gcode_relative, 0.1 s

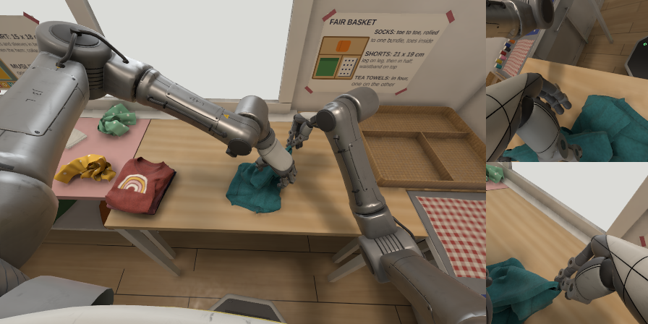R 622 -80 985, -19 21 -96, 90 44 -8, 0, tips 19 54 131, 29 57 137, 5 43 129, -12 50 131. L 519 -18 943, 23 10 -97, 38 90 19, 60, tips 12 -13 134, 25 -89 135, 7 -88 135, -12 -89 132. Base. Head 9 52. Camera 131 11 1495, 61 9 -79, 15 -99 0

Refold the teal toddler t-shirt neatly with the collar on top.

T1 G91 G1 X0.0 Y0.0 Z0.0 A0.0 B0.0 C0.0 S0.5
T2 G91 G1 X1.4 Y1.0 Z-8.2 A-0.1 B-0.1 C-0.3 S59.9
